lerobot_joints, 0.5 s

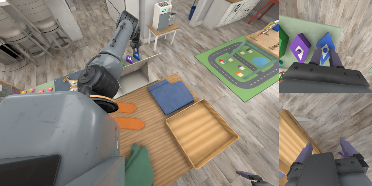R joints 41 -13 9 79 -36 -115 34, 628 -159 147, 14 2 -99, -2 -100 -2, 94. L joints 109 69 135 45 40 45 70, 187 861 52, 0 0 -100, 92 39 0, 30. Torso joints 473. Base. Head 86 63. Camera 165 63 706, 3 45 -89, 100 -7 0
{"right_j1.pos": 40.9, "right_j2.pos": -12.5, "right_j3.pos": 8.9, "right_j4.pos": 78.9, "right_j5.pos": -36.2, "right_j6.pos": -114.8, "right_j7.pos": 34.1, "right_grip.pos": 100, "left_j1.pos": 109.1, "left_j2.pos": 69.2, "left_j3.pos": 134.8, "left_j4.pos": 45.0, "left_j5.pos": 40.2, "left_j6.pos": 44.9, "left_j7.pos": 70.1, "left_grip.pos": 32, "t1.pos": 472.7, "forward.pos": 0.0, "left.pos": 0.0, "turn_left.pos": 0.0, "pan.pos": 85.9, "tilt.pos": 63.0}

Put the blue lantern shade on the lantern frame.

{"right_j1.pos": 40.9, "right_j2.pos": -12.5, "right_j3.pos": 8.9, "right_j4.pos": 78.9, "right_j5.pos": -36.2, "right_j6.pos": -114.8, "right_j7.pos": 34.1, "right_grip.pos": 100, "left_j1.pos": 108.5, "left_j2.pos": 69.2, "left_j3.pos": 135.6, "left_j4.pos": 44.9, "left_j5.pos": 39.8, "left_j6.pos": 44.7, "left_j7.pos": 69.8, "left_grip.pos": 0, "t1.pos": 472.7, "forward.pos": 0.0, "left.pos": 0.0, "turn_left.pos": 0.0, "pan.pos": 85.9, "tilt.pos": 63.0}
